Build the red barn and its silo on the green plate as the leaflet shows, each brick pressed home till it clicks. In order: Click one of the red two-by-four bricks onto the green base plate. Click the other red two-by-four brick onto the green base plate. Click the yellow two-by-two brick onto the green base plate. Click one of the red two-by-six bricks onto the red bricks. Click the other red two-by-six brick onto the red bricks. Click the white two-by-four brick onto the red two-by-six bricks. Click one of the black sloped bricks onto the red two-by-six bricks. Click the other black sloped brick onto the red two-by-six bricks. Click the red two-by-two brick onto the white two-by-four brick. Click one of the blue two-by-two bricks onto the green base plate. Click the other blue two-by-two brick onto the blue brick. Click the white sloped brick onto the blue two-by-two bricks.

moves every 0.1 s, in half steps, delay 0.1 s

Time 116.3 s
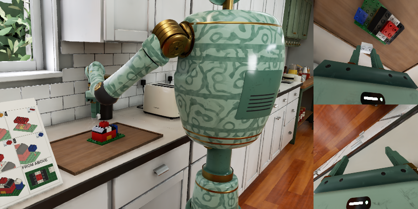C513 R592598653500600499413499451110e575552584 L430589576500600500468500405030e454546509

L531498506498582499500e510508502
L531498506500582500500e506506501
L531500504500582500500e505506498
L531500504500582500500e507508499
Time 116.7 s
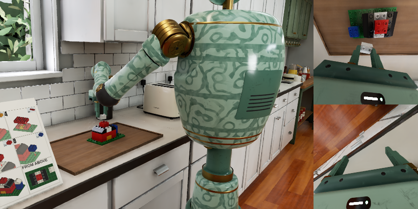C513 R592598653500600499413499451110e575552584 L437589577500600500418500443030e455548509

L530500503500580500500e508506502
L530502503500580500500e508506502
L531502504500582500500e508508502
L531508504500580500500e510510502
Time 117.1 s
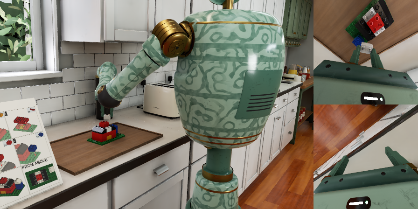C513 R592598653500600499413499451110e575552584 L444589578500600500400500502030e457549509

L527514504500574500500e513512501
L519524502500550500500
L511528501500526500500
L504518502502512501500
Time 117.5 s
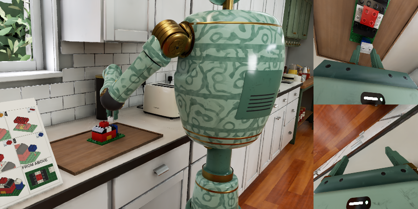C513 R593598653500600499413499451110e575552584 L449593579500600500415500552030e460552509

hold
L501500498500500500500
hold
hold
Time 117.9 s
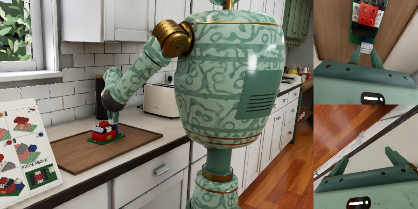C513 R592598653500600499413499451110e575552584 L450595579500600500417500556030e461553509

L500498500
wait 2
L501502503
L501506503500502500500
L501506503
L502506501
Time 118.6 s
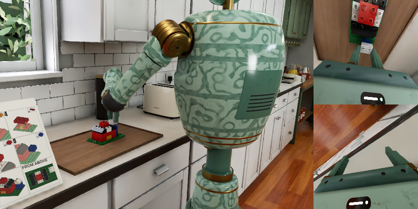C513 R592598653500600499413499451110e575552584 L450596579500600500418500557030e461553509

L501506498
L501508498
L500510500
L500514500
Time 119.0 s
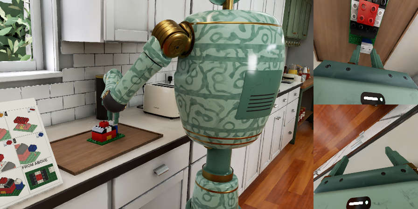C513 R592598653500600499413499451110e575552584 L450597579500600500418500557030e462553509

L500520500
L500524500
L500522500
hold
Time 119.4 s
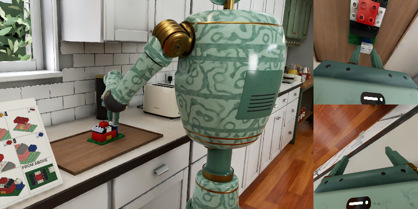C513 R593598652499600500413499451110e575552584 L450598580500600500418500557030e462554509

L500512500
L501502498
L501500498
hold
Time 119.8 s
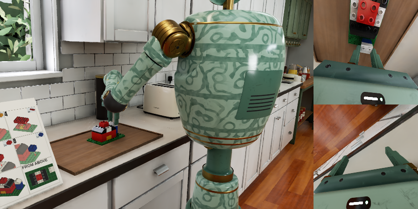C513 R593598653500600499413499451110e575552584 L450598580500600500418500557030e462554509

hold
L500500500500500500513
hold
hold
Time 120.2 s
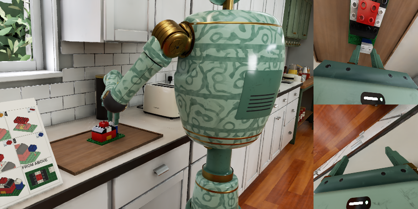C513 R593598653500600499413499451110e575552584 L450598579500600500418500557043e462554509

hold
hold
hold
L500480500
L505460498
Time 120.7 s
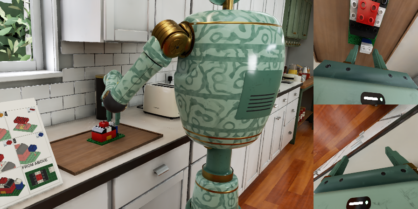C513 R592598653500600499413499451110e575552584 L450598579500600500418500557043e462554509

L527452490
L551452482e490494489
L568456477e478484485
L579458473e463468485
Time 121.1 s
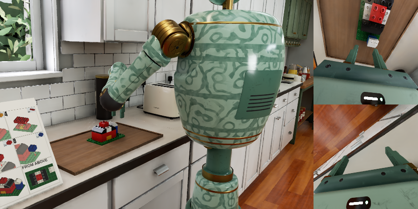C513 R592598653500600499413499451110e575552584 L458587577499600501418499557043e459552508

L582460470
L582460472
L579462473e467456513
L571466476
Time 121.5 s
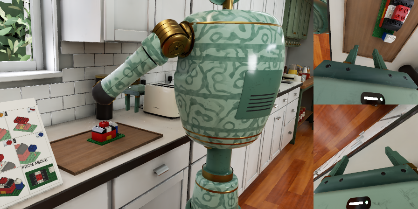C513 R592598653500600499413499451110e575552584 L475578572499600501418498557043e452545506

L551474480
L533482487
L519492493
hold
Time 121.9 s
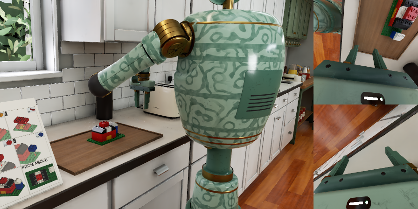C513 R593598653500600499413499451110e575552584 L485573568499600501418499557043e448539509

L502498501498500499500
L500498500
hold
hold
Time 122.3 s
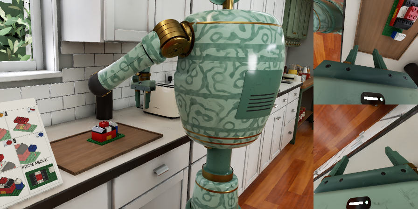C513 R592598653500600499413499451110e575552584 L486573568499600500418500557043e448538510

hold
hold
hold
hold
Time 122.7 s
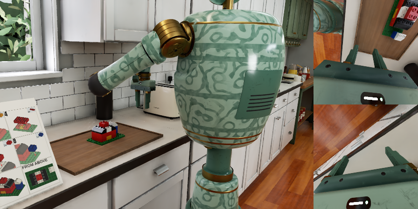C513 R592598653500600499413499451110e575552584 L486573568500600500418500557043e448538510

hold
hold
hold
hold
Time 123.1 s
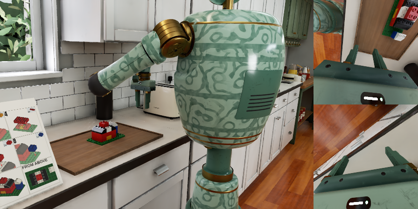C513 R592598653500600499413499451110e575552584 L486573568500600500418500557043e448538510

done
